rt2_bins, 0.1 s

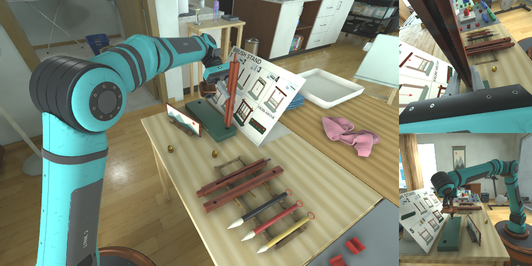R 815 21 197, -30 -80 -52, -94 35 -1, 24. Camera 250 -283 571, 58 47 -67, 62 -78 -1

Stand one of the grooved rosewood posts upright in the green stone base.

0 128 128 125 128 128 128 255
